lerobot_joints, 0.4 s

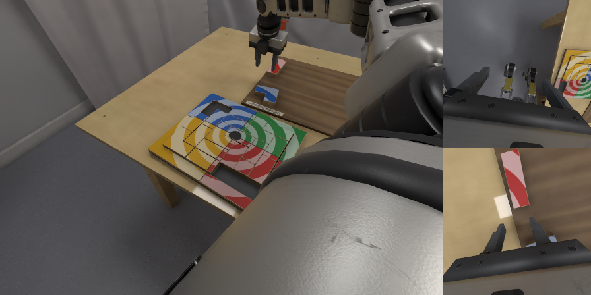R joints 104 70 -122 59 89 -70 -112, 443 -641 833, 5 -26 -96, -98 -20 0, 51. L joints 127 33 -99 100 -57 96 -113, 388 112 1068, 0 0 -100, 0 -100 0, 110. Torso joints 324. Base. Head -46 52. Camera 93 -54 1190, 43 -45 -78, -72 -70 0
{"right_j1.pos": 104.2, "right_j2.pos": 70.5, "right_j3.pos": -122.0, "right_j4.pos": 58.7, "right_j5.pos": 89.4, "right_j6.pos": -70.4, "right_j7.pos": -112.3, "right_grip.pos": 46, "left_j1.pos": 127.3, "left_j2.pos": 32.8, "left_j3.pos": -98.7, "left_j4.pos": 100.0, "left_j5.pos": -57.2, "left_j6.pos": 96.4, "left_j7.pos": -113.3, "left_grip.pos": 100, "t1.pos": 323.8, "forward.pos": 0.0, "left.pos": 0.0, "turn_left.pos": 0.0, "pan.pos": -45.8, "tilt.pos": 51.6}

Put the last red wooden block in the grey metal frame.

{"right_j1.pos": 95.1, "right_j2.pos": 66.6, "right_j3.pos": -120.9, "right_j4.pos": 43.1, "right_j5.pos": 85.8, "right_j6.pos": -58.3, "right_j7.pos": -118.6, "right_grip.pos": 46, "left_j1.pos": 127.4, "left_j2.pos": 32.8, "left_j3.pos": -98.7, "left_j4.pos": 100.0, "left_j5.pos": -57.2, "left_j6.pos": 96.4, "left_j7.pos": -113.3, "left_grip.pos": 100, "t1.pos": 323.8, "forward.pos": 0.0, "left.pos": 0.0, "turn_left.pos": 0.0, "pan.pos": -45.6, "tilt.pos": 51.5}
